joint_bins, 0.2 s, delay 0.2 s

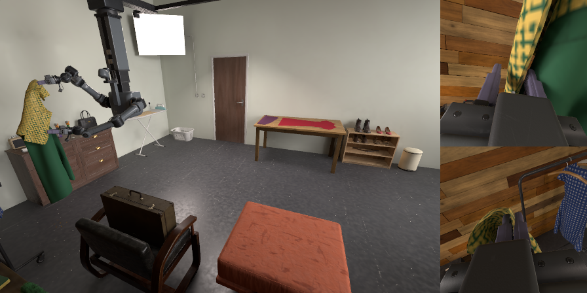R joints 137 10 -106 65 -81 -33 160, 697 -165 1237, 89 -42 -17, -43 -90 -1, 7. L joints 70 2 -96 60 42 -36 63, 758 -101 867, 95 -25 21, -25 -97 0, 40. Torso joints 589. Base. Camera 1733 1770 1314, -87 -33 -37, -34 94 -2

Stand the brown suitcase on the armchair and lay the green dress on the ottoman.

128 128 128 128 128 128 128 0 128 128 128 127 128 129 128 0 128 128 128 128
